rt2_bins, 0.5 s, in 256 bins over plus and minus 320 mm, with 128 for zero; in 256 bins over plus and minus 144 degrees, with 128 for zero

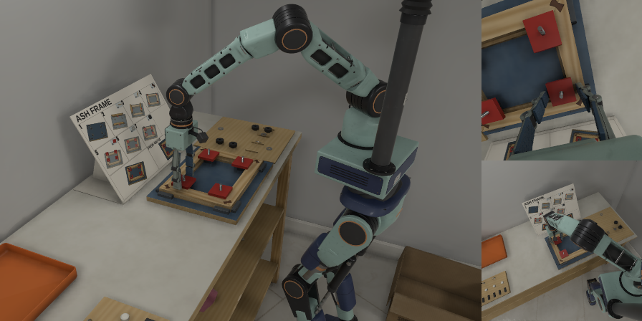R 431 392 54, 1 0 -100, -27 96 0, 68. Base. Camera -371 1191 772, 51 -70 -50, -80 -61 4

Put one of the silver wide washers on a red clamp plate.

0 127 119 142 126 130 129 200 128 128 128
